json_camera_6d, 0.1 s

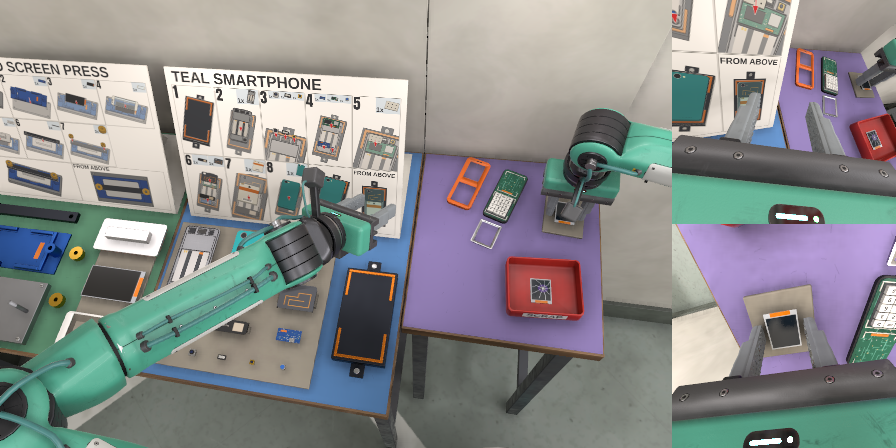R 413 -24 995, 13 47 87, -95 -18 24, 42. L 62 -28 906, 59 -33 73, 80 29 -52, 50. Base. Camera 937, -12 -47 -88
{"right": {"position": [0.413, -0.024, 0.995], "rotation": [-0.267, 0.864, -0.427, -0.955, -0.177, 0.240], "gripper": 0.042}, "left": {"position": [0.062, -0.028, 0.906], "rotation": [0.043, -0.895, -0.444, 0.804, 0.295, -0.516], "gripper": 0.050}, "base": [0.000, 0.000, 0.000]}

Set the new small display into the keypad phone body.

{"right": {"position": [0.413, -0.024, 0.994], "rotation": [-0.267, 0.867, -0.421, -0.955, -0.179, 0.236], "gripper": 0.031}, "left": {"position": [0.061, -0.028, 0.906], "rotation": [0.043, -0.895, -0.444, 0.804, 0.295, -0.517], "gripper": 0.050}, "base": [0.000, 0.000, 0.000]}
